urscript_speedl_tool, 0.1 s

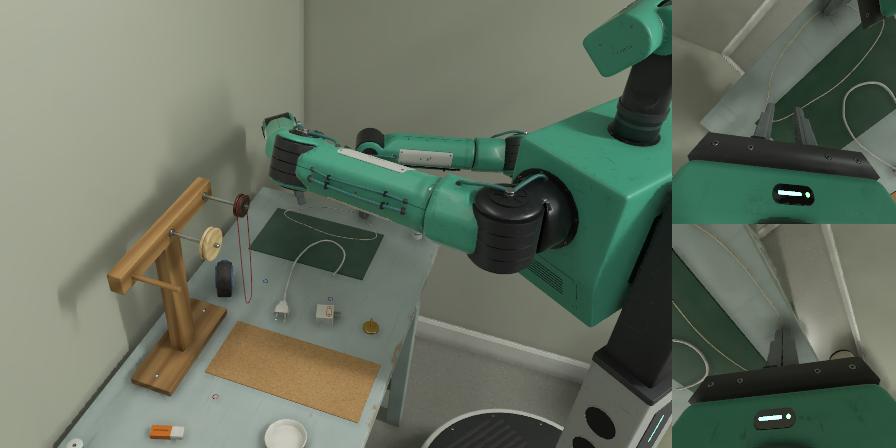R 107 1067 1363, -1 100 1, 63 0 78, 0. L -63 1014 1359, 21 98 5, 29 -1 -96, 28. Base. Camera 1882, 2 63 78, 100 -3 0

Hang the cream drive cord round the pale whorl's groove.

speedl(in_tool([-0.001, -0.001, -0.017, 0.00, 0.45, -0.01]), a=5) # right
rq_move(249) # right
speedl(in_tool([0.018, -0.016, 0.023, -0.01, -0.12, 0.00]), a=5) # left
rq_move(190) # left
set_base([0.000, 0.000, 0.00])
